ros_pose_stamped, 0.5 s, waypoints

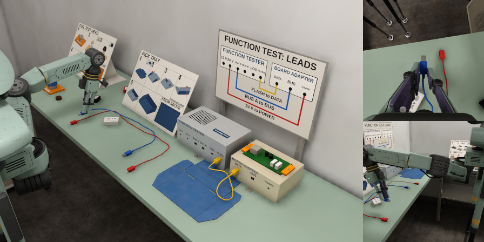R 620 348 100, -31 3 -95, 16 99 -2, 16. Base. Camera -5 -968 909, 58 62 -53, 73 -68 0
pose: {position: {x: 0.6204, y: 0.3485, z: 0.1004}, orientation: {x: -0.081, y: -0.984, z: -0.004, w: 0.156}}
gripper: {position: 0.0160}
base: {forward: 0.0000, left: 0.0000, turn_left: 0.000}

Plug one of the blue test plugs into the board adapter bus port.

pose: {position: {x: 0.6434, y: 0.2449, z: 0.2210}, orientation: {x: -0.305, y: -0.952, z: -0.009, w: -0.021}}
gripper: {position: 0.0001}
